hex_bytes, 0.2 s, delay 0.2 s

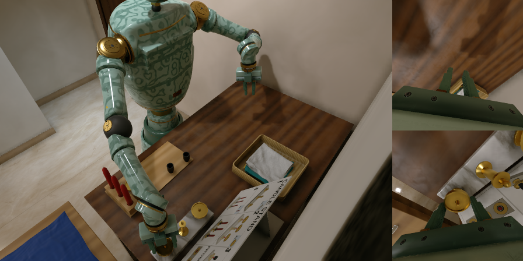R -123 832 283, 7 98 -20, 97 -1 26, 58. L 238 718 942, 15 98 -13, 95 -18 -25, 24. Base. Camera 897, -2 72 69, 100 2 0

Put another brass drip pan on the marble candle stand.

80080080080080080053A800800800800800800C77800800800
